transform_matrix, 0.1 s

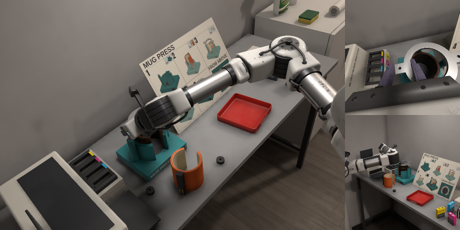R 736 387 187, 67 30 -68, 42 -91 2, 42. Base. Camera 43 439 816, 72 -20 -66, -36 -93 -12
matrix: 0.612 0.424 0.667 0.736 0.300 -0.905 0.300 0.387 0.731 0.017 -0.682 0.187; gripper: 0.042
base: 0.000 0.000 0.000

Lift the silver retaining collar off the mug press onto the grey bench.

matrix: 0.600 0.473 0.645 0.729 0.337 -0.881 0.332 0.343 0.725 0.018 -0.688 0.194; gripper: 0.032
